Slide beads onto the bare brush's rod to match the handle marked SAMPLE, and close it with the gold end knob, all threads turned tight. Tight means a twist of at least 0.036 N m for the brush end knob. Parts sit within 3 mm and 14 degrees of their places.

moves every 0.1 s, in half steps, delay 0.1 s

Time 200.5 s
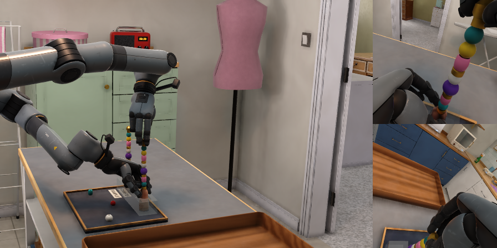C514 R474605625500600500488500401008t517535623i525559624m506560624r486543557e425545581 L472647625553570452443488419010t517472623i525437625m506455564r486457556e363597684

R500500500499482498500t500499500i500501500m500501500
R498500501500452500500t500499500i500502500m500502500
R498500501500430500500t499498500i500502500m500503500e501430463
R498498501500416500500i500502500m500503500
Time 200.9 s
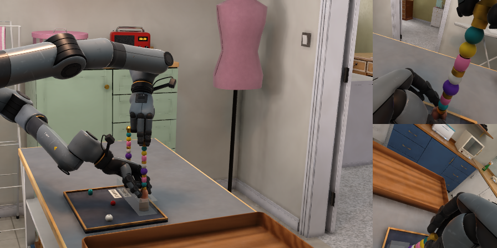C514 R474605625500600500505500400012t517532623i525560624m506561624r486543557e426540578 L472647625553570452443488419010t517473623i525437625m506455564r486457556e363597684

R497500500500408500500t500498500i500502500
R497500500501406502500
R499500498501408502500
R499500498500408500500i500501500r500499503
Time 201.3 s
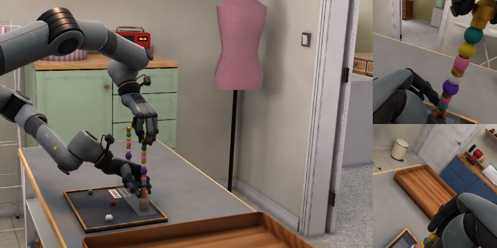C514 R474605625500600500567500426016t517530623i525563624m506564624r486543557e426525567 L471647625553570452443488419010t517472623i525437625m506455564r486457556e363597684

R497500500500408500500t500499500i500501500r500499505e501466428
R497500500500408500500i500501500m500501500r500497507
R497500500501406502500i500501500r500498506
R499502498501406502500i500501500r500499505
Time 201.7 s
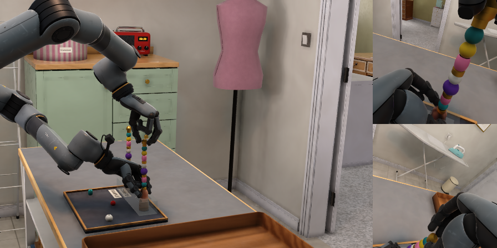C514 R473604625500600499599499488018t517530623i525564624m506564625r487541561e427518551 L472647625553570452443488419010t517472623i525437625m506455564r486457556e363597684

R501502494503410500500
R501502494501416502500
R500502497501424502500r500500501
R502502499501436502500
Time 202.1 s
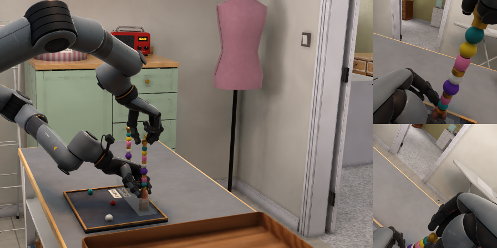C514 R472604625500600499584500554019t517529623i525565624m506565625r487540566e430522533 L472647625553570452443488419010t517472623i525437625m506455564r486457556e363597684

R503502498501452502500t500502500i500497500m500496500
R503504498501476502500t500503500i500496500m500495500
Rm500495500
R500502500501502502500t500503500i500496500m500496500
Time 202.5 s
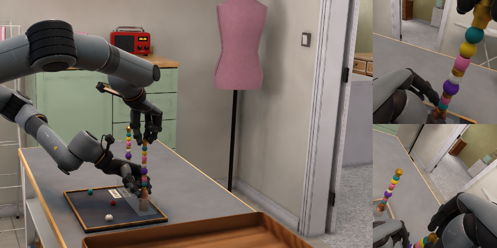C514 R473604624501600500559500581015t517531623i525563624m506562625r487540567e432531525 L472647625553570452443488419010t517472623i525437625m506455564r486457556e363597684

R498502501501510502500t500503500m500499500e496486508
R498502501500530500500i500499500m500498499
R498502501498554501500t501508498i500497499m500496498r500500497
R500502503498572501500t502514495i500495497m500493496
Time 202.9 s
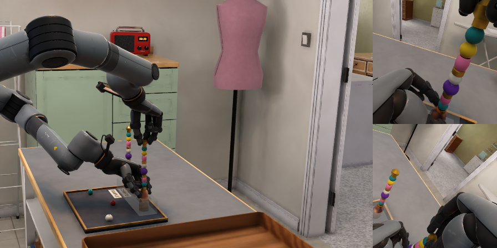C514 R473604625500600501567500574011t517532623i525560625m506560625r487540567e431527527 L472647625553570452443488419010t517472623i525437625m506455564r486457556e363597684

R501502504499584498500t502516494i499493497m500492496r500500497
R502500503499594498500t502516494m500491496r500500497
R503500500499604498500t502516494i499492497r500500497e486478598
R501500502499610498500t502517494i499491497m500490496r500500497
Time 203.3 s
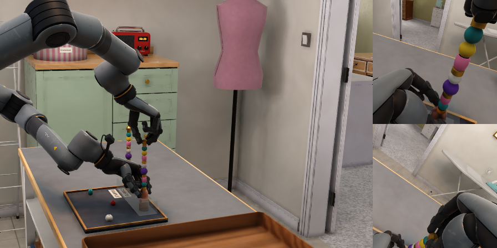C514 R473605625499600501597501523008t517535622i525559624m506559624r487540563e428519541 L472647625553570452443488419010t517472623i525437625m506455564r486457556e363597684

R501500502497610500500r500500497
R501500502497610500500
R500500500497610500500r500501497
R500500500497612500500
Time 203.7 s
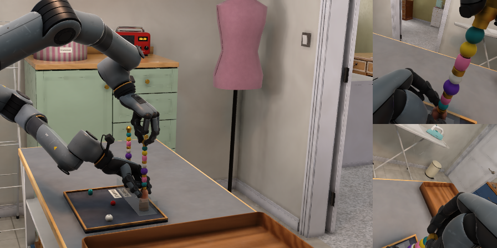C514 R474604625500600501583500444008t516535623i525559624m506559624r487540559e426521562 L472647625553570452443488419010t517472623i525437625m506455564r486457556e363597684

R500502500497610500500
R499502498498602501500r500501499
R499502498500590500500
R499500498500560500500
